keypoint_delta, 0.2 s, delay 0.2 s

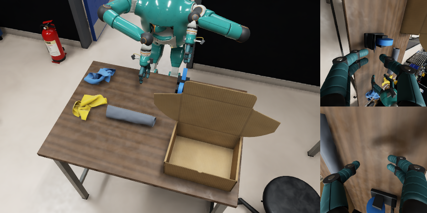R -89 1109 1030, -10 93 -35, 28 36 89, 64, tips 0 -41 145, 12 40 146, -12 40 147. L 159 1030 1099, -16 77 -62, -21 -64 -74, 25, tips 0 22 145, 12 -20 146, -12 -20 146. Base. Camera 1184, 1 80 60, 100 -1 0

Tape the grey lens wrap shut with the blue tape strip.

R500500500499498496501502504t500500500i500500500m500501500 L498510491499498496501503503t500500500i500499500m500499500 B500500500
